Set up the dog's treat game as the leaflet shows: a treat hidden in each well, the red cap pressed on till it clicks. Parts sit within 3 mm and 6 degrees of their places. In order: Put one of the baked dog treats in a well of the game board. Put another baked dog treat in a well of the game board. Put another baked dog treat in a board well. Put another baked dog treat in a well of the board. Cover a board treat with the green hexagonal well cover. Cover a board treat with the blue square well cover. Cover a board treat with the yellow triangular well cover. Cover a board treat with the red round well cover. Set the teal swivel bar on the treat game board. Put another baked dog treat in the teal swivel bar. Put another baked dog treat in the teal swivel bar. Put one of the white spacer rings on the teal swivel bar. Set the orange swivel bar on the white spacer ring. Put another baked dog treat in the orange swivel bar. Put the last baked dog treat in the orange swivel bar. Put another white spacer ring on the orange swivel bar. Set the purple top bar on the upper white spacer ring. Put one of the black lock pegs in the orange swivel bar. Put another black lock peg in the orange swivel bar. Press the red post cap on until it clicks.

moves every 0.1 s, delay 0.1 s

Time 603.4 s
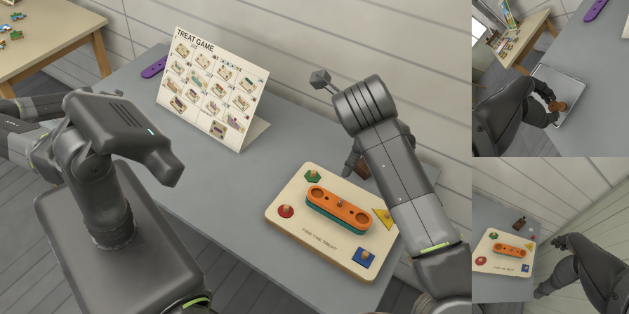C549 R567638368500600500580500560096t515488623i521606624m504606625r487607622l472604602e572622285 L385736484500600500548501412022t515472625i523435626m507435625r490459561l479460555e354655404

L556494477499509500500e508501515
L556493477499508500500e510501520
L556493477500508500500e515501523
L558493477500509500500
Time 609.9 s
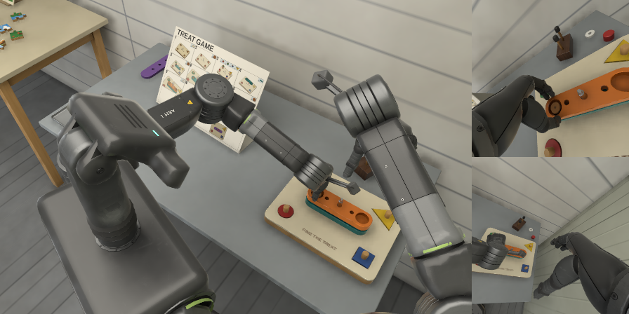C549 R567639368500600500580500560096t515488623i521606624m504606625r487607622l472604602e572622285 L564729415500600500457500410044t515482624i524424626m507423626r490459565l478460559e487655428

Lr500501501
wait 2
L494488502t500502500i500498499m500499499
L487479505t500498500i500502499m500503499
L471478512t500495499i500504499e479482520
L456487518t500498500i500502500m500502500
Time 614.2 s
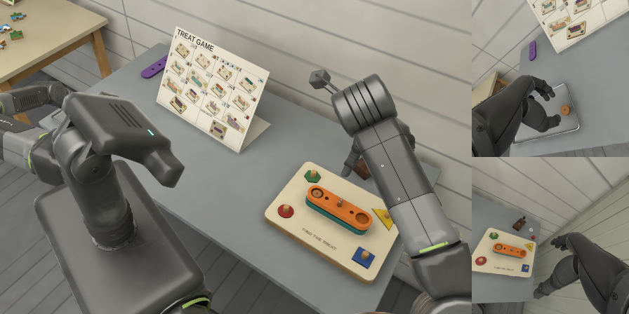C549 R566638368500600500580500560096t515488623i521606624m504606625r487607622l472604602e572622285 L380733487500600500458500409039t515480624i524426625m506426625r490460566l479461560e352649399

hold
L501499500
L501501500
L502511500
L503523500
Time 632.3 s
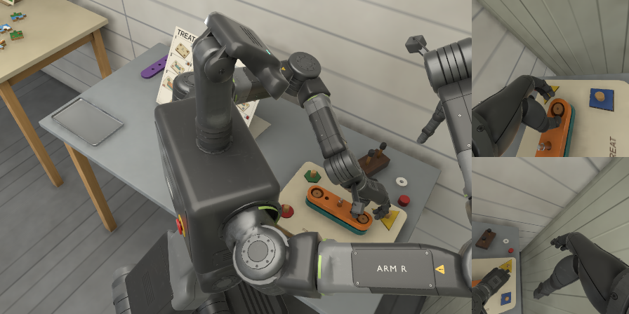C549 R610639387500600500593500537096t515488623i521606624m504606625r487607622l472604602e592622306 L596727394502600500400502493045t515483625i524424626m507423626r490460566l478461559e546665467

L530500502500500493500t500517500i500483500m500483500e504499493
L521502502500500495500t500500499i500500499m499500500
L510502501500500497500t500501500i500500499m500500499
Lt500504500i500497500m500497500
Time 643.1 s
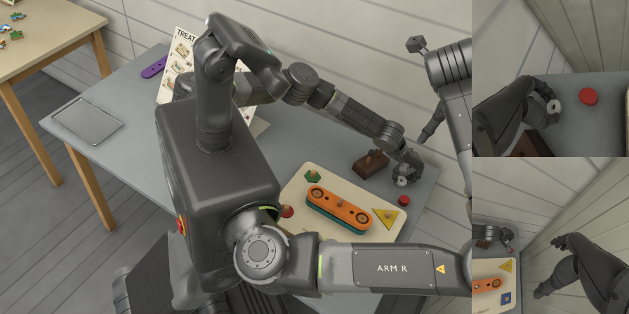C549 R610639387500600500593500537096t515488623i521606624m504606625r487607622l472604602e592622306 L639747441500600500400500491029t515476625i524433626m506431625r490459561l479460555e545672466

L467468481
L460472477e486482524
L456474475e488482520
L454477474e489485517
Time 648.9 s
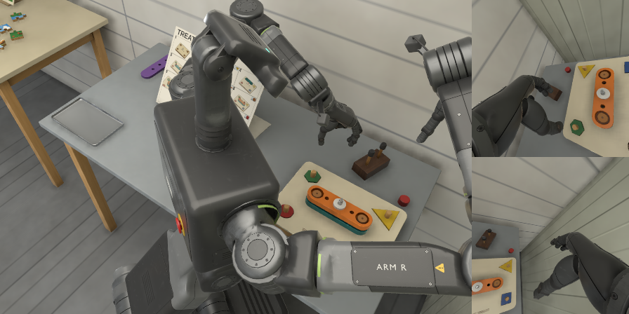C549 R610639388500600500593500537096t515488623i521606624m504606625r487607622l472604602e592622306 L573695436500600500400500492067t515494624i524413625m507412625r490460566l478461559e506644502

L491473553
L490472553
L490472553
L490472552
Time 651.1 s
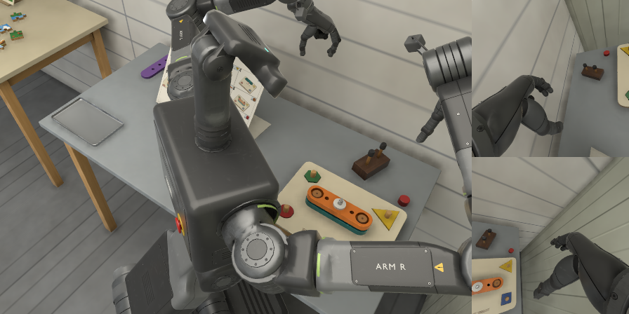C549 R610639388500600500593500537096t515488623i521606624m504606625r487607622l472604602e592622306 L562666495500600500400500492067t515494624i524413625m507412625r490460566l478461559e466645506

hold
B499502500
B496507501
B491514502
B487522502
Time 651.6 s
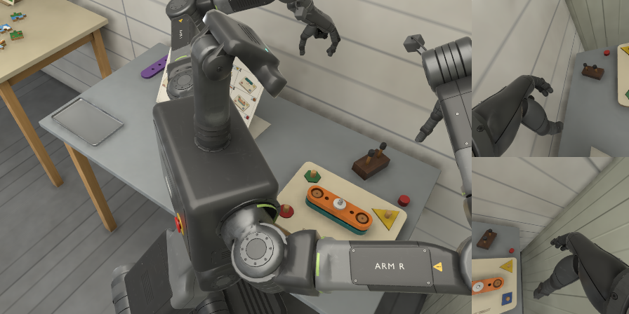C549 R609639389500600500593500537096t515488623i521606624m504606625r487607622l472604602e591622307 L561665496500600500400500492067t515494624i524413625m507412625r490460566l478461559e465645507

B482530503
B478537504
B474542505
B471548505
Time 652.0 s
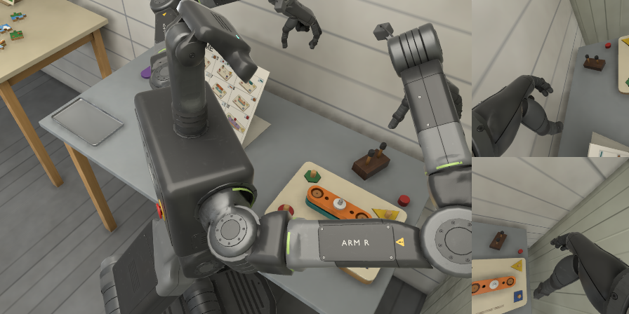C549 R596639399500600500593500538096t515488623i521606624m504606625r487607622l472604602e581622316 L547665507500600500400500491067t515494624i524413625m507412625r490460566l478461559e453645515

B468552506
B466556506
B465558506
B462562506
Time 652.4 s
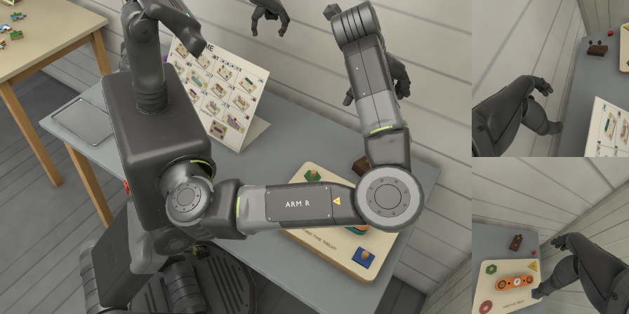C549 R574639417500600500592500539096t515488623i521606624m504606625r487607622l472604602e562622332 L524665523500600500401500489067t515494624i524413625m507412625r490460566l478461559e431645530

B462561507
B462561507
B463561507
B465558506
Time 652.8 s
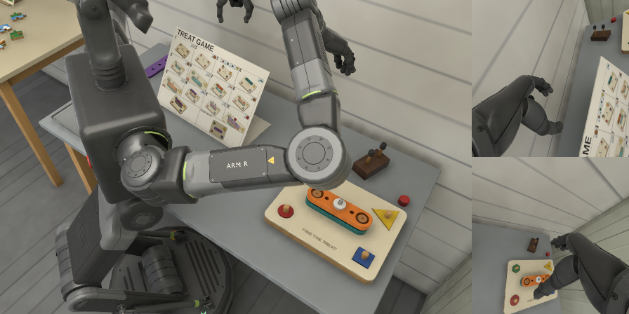C549 R549639437500600500591500541096t515488623i521606624m504606625r487607622l472604602e538622352 L496665542500600500401500487067t515494624i524413625m507412625r490460566l478461559e403645547

B467554506
B469551505
L501499497 B472546505
B476541505
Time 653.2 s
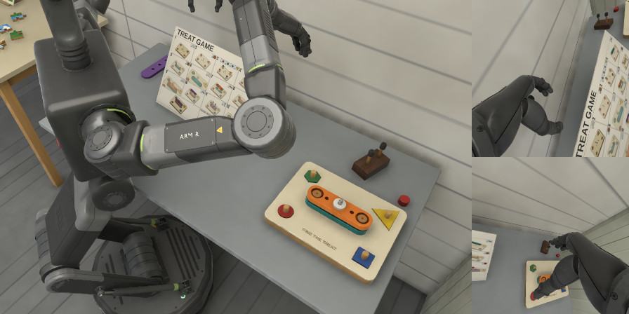C549 R526639454500600500591500542096t515488623i521606624m504606625r487607622l472604602e517622369 L472665558500600500401500486067t515494624i524413625m507412625r490460566l478461559e378645562

B480534504
B483527503
B488519502
B493512501
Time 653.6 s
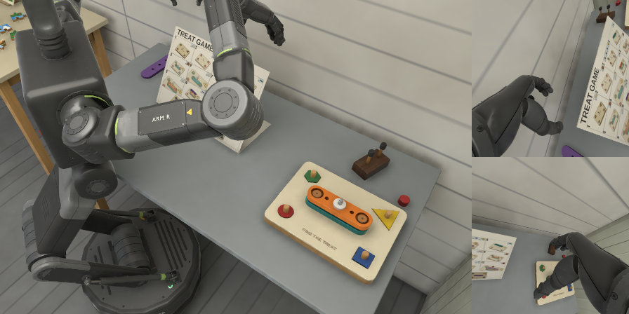C549 R512638464500600500590500543096t515488623i521606624m504606625r487607622l472604602e503622379 L457666568500600500401500485067t515494624i524413625m507412625r490460566l478461559e362645571

hold
hold
hold
hold
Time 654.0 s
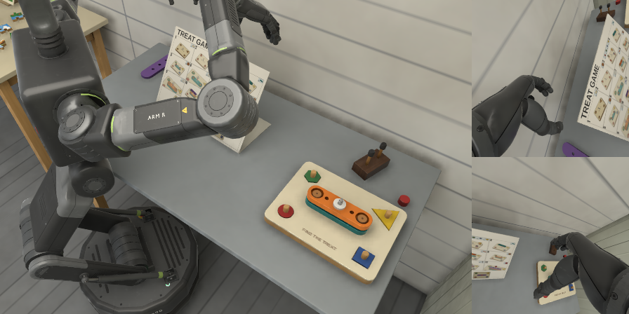C549 R511639465500600500590500544096t515488623i521606624m504606625r487607622l472604602e500622382 L456665568500600500401500485067t515494624i524413625m507412625r490460566l478461559e359645573

hold
hold
hold
hold
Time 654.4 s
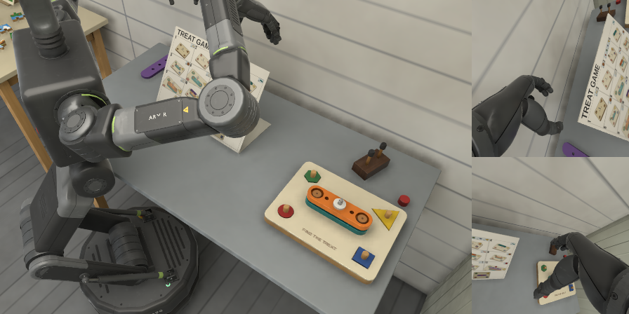C549 R511639465500600500590500544096t515488623i521606624m504606625r487607622l472604602e500622382 L455666569500600500401500485067t515494624i524413625m507412625r490460566l478461559e359645573

hold
L490504504500502500500
L478511510500505500500
L467521517500508500500
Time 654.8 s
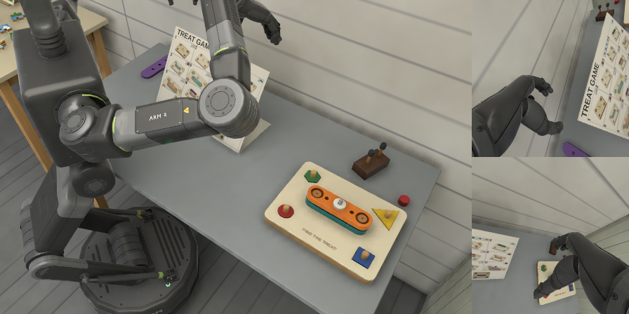C549 R512639465500600500590500544096t515488623i521606624m504606625r487607622l472604602e500622382 L453667570500600500401500486067t515494624i524413625m507412625r490460566l478461559e358645572

L462529520500510500500
L461536521500511500500
L464540520500512500500
L468545519500512500500
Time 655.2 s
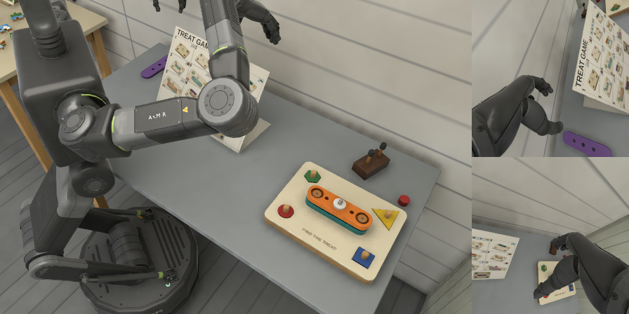C549 R511639465500600500590500544096t515488623i521606624m504606625r487607622l472604602e500622382 L438679578500600500400500500067t515494624i524413625m507412625r490460566l478461559e343650568

L472548518500512500500
L476550517501512500500
L479552516501513500500
L481554514500513500500
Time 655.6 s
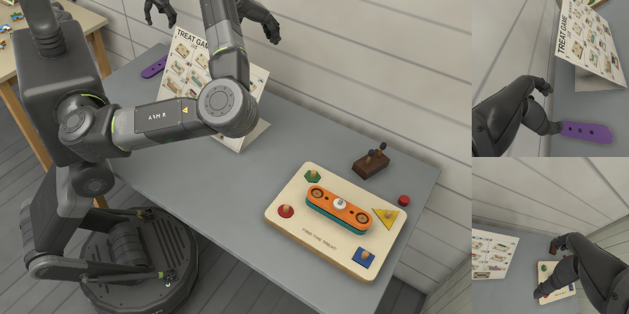C549 R511639465500600500590500544096t515488623i521606624m504606625r487607622l472604602e500622382 L427699586500600500401500517067t515494624i524413625m507412625r490460566l478461559e333652563

L484554513500512500500
L487553511500511500500
L490550510501511500500
L492540508501509500500
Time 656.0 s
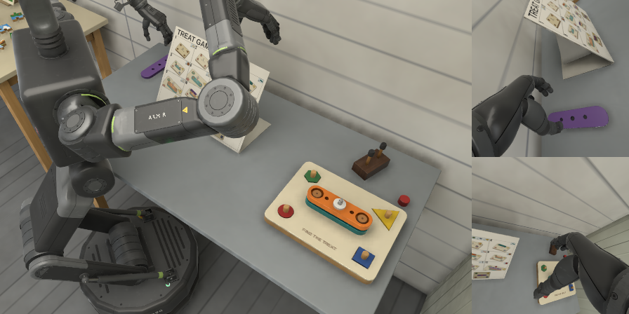C549 R511639465500600500590500544096t515488623i521606624m504606625r487607622l472604602e500622382 L421721591500600499406500533067t515494624i524413625m507412625r490460566l478461559e335652564

L495528505501506500500
L497514502
L499504500
hold
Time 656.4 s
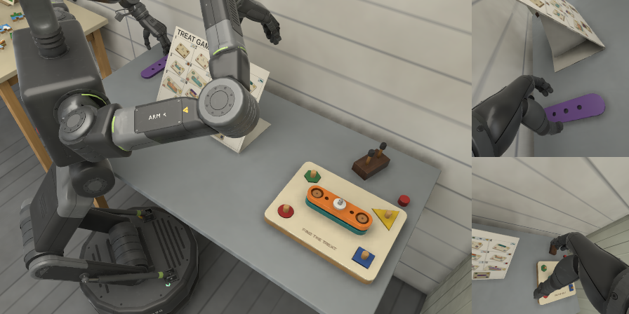C549 R511639465500600500590500544096t515488623i521606624m504606625r487607622l472604602e500622382 L419732593500600500408500540067t515494624i524413625m507412625r490460566l478461559e339653566

hold
hold
L501506499500505500500
L501513499500509500500
L501521499500513500500
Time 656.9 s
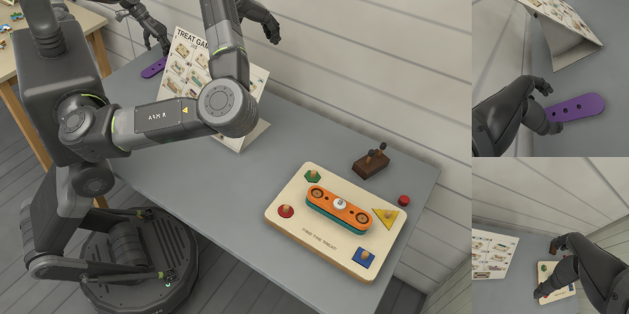C549 R511639465500600500590500544096t515488623i521606624m504606625r487607622l472604602e500622382 L419734593500600500410500544067t515494624i524413625m507412625r490460566l478461559e340653567

L501525499500515500500
L500527499500513500500
L500526499500508500500
L500521499e515503505
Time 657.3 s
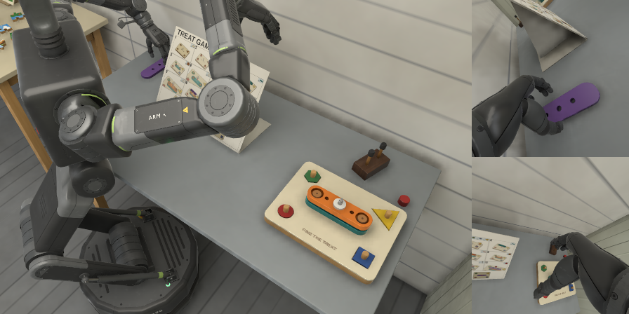C549 R511639465500600500590500544096t515488623i521606624m504606625r487607622l472604602e500622382 L419744593500600500419500559067t515494624i524413625m507412625r490460566l478461559e349655570

L500514499
L500505499501500500500
L499502498
hold
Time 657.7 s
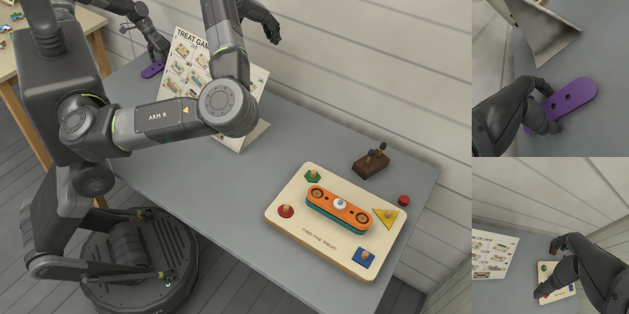C549 R511639465500600500590500544096t515488623i521606624m504606625r487607622l472604602e500622382 L419749593500600500420500560067t515494624i524413625m507412625r490460566l478461559e353656571

Lt500495500i500504500m500503500
Lt500490500i500509500m500508500
Lt500486500i500513500m500512500
Lt500494500i500507500m500508500
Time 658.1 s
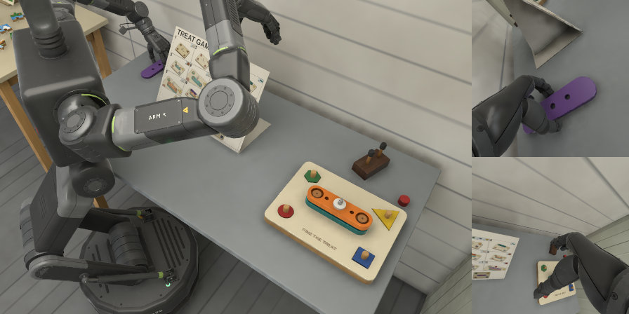C549 R511639465500600500590500544096t515488623i521606624m504606625r487607622l472604602e500622382 L419750593500600500420500560055t515488624i524419625m507417625r490460566l478461559e353656571

Lt501495500i500502500m500501499r500500499
Lt501485498i499505499m499503498r500500497l501500498
Lt502476496i499509499m499508498
Li499510499r500500497l501499497
Lt502477496i499514499m500512498r500500497
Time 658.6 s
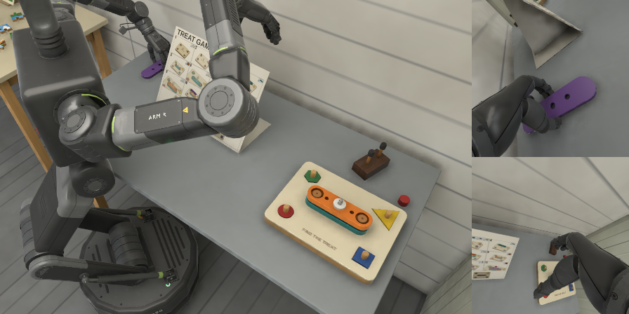C549 R511639465500600500590500544096t515488623i521606624m504606625r487607622l472604602e500622382 L419750593500600500420500560049t515484624i523420625m506420625r490460564l479461558e353656571

Li499514498l501500498
Lr500500497l500500498
Lt502477495r500500497l500500498
hold
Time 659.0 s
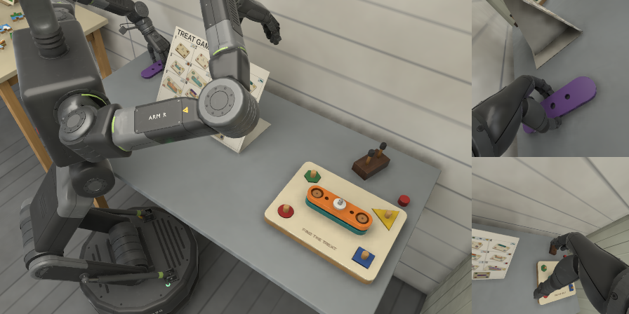C549 R511639465500600500590500544096t515488623i521606624m504606625r487607622l472604602e500622382 L419750593500600500420500560049t515485624i524421625m506421625r491460560l479460555e353656571

Lr500499497l500499498
L500494499
L501485499500499500500
L503472499500496500500r499499499l500499498
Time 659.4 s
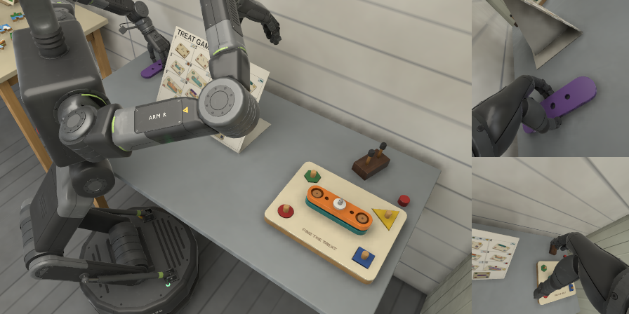C549 R511639465500600500590500544096t515488623i521606624m504606625r487607622l472604602e500622382 L419748593500600500420500560049t515485624i524421625m506421625r491459557l479459552e353656571

L505459500500492500500
L506449500500489500500
L507442500500487500500r500498499
L508438500500486500500
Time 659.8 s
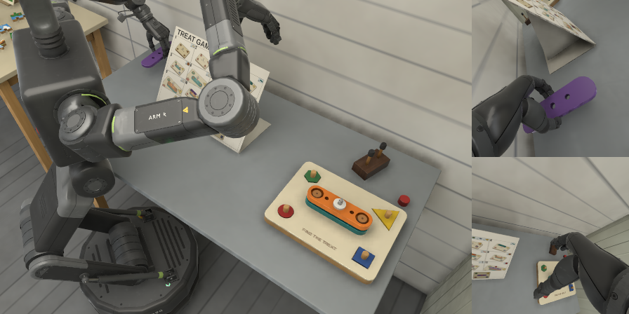C549 R511639465500600500590500544096t515488623i521606624m504606625r487607622l472604602e500622382 L421732593500600500414500550049t515485624i524421625m506421625r490458556l478458551e345654569

L509437499500485500500
L509438499500485500500
L509439499500485500500
L511440496499485500500
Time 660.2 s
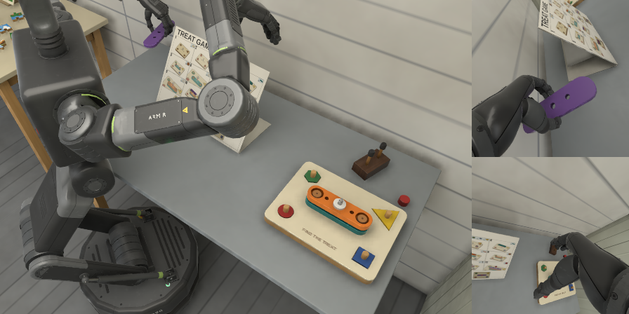C549 R511639465500600500590500544096t515488623i521606624m504606625r487607622l472604602e500622382 L424708593500600501405500532049t515485624i524421625m506421625r490457556l478458551e337652565

L513439492499485500500
L516442484500485500500
L519446477500485501500
L523452469500485501500
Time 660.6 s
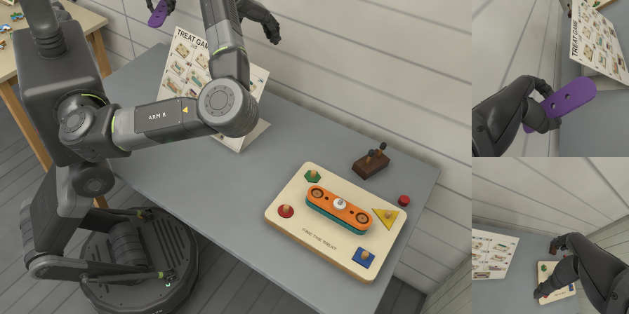C549 R511639465500600500590500544096t515488623i521606624m504606625r487607622l472604602e500622382 L430684590500600501401500511049t515485624i524421625m506421625r490457556l478458551e337652565

L525459462500486500500
L527467456500487500500
L528474451499489500500
Re500500502 L529482448499490500500e529488510
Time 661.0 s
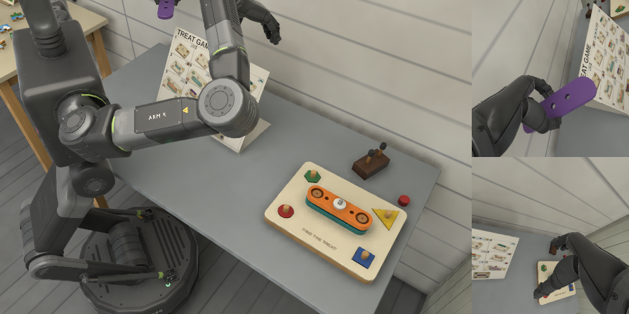C549 R511639465500600500590500544096t515488623i521606624m504606625r487607622l472604602e500622382 L440669575500600501400500492049t515485624i524421625m506421625r490457556l478458551e343650568

L529488446500491500500
L528492446500492500500
L528497444499494500500
L527499445499494500500
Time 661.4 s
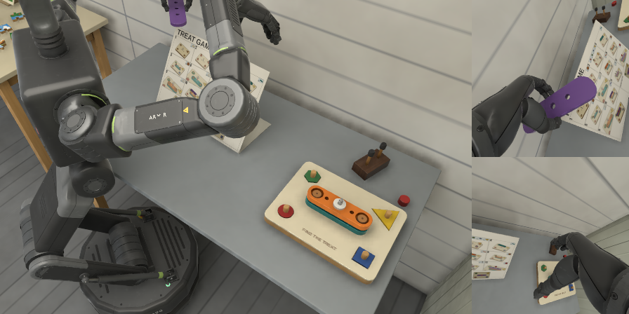C549 R511639465500600500590500544096t515488623i521606624m504606625r487607622l472604602e500622382 L452665554500600500402500481049t515485624i524421625m506421625r490457556l478458551e356644572

L526499447500495500500e549481502
L522499454500495500500e544483500
L517499464500496499500e535484497
L510500477e522490497
